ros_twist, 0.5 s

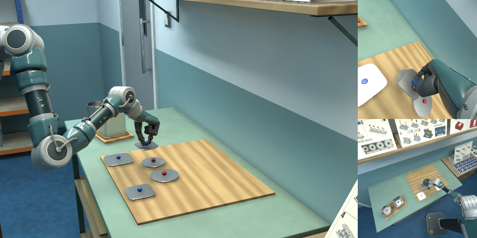R 259 -501 932, 0 0 -100, 70 -71 0, 3, tips 15 35 124, 16 60 125, 7 45 63, -10 42 56, -22 41 51. Base. Camera -1221 -682 1510, 95 4 -32, 3 -100 -2

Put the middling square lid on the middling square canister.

twist: {linear: {x: 0.205, y: 0.116, z: 0.034}, angular: {x: 0.00, y: 0.00, z: 0.06}}
gripper: {position: 0.000}
thumb: {thumb_x: 0.000, thumb_y: 0.000, thumb_z: 0.000}
index: {index_x: 0.000, index_y: 0.000, index_z: 0.000}
middle: {middle_x: 0.000, middle_y: 0.000, middle_z: 0.000}
ring: {ring_x: 0.000, ring_y: 0.000, ring_z: 0.000}
little: {little_x: 0.000, little_y: 0.000, little_z: 0.000}
cmd_vel: {linear: {x: 0.000, y: 0.000}, angular: {z: 0.000}}
